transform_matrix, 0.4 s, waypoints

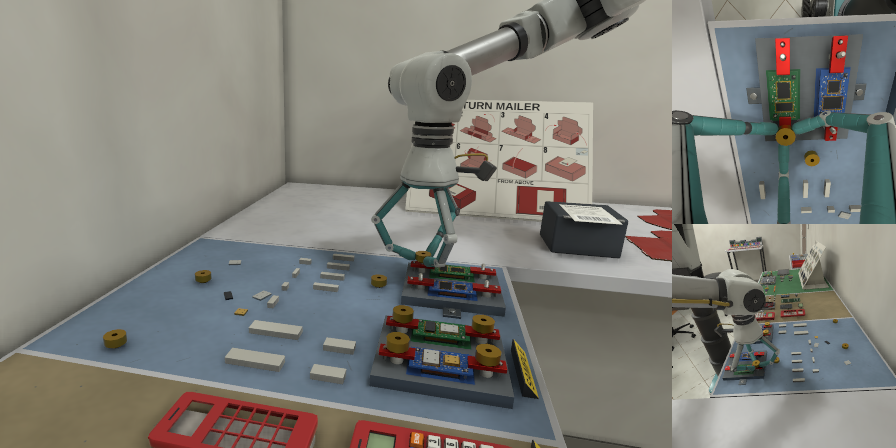R 317 -363 11, 0 0 -100, 53 85 0, 21, tips 0 -15 167, 15 10 167, -14 8 167. Base. Camera 308 315 298, 21 -93 -30, -97 -22 2
matrix: -0.845 0.534 -0.004 0.317 0.534 0.845 0.005 -0.363 0.005 0.002 -1.000 0.011; gripper: 0.021; thumb: 0.000 -0.015 0.167; index: 0.015 0.010 0.167; middle: -0.014 0.008 0.167
base: 0.000 0.000 0.000

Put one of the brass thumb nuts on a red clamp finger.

matrix: -0.941 -0.338 0.000 0.318 -0.338 0.941 0.004 -0.362 -0.002 0.004 -1.000 0.013; gripper: 0.029; thumb: 0.000 -0.020 0.167; index: 0.019 0.012 0.167; middle: -0.018 0.011 0.167
